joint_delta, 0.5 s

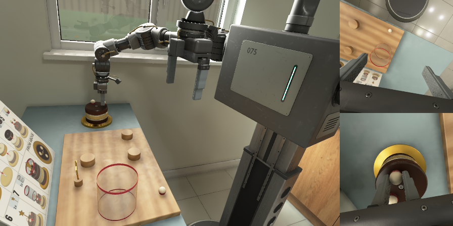R joints 85 72 -115 57 -64 14 96, 401 -727 119, 0 0 -100, 30 95 0, 25. L joints 149 -9 -119 106 -33 45 -146, 383 -53 449, 0 0 -100, 0 100 0, 110. Torso joints 833. Base. Camera 695 352 615, -52 -74 -43, -84 52 12

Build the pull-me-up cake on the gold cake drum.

R491496500494507504501512 L500500500499500500500500 B500500500
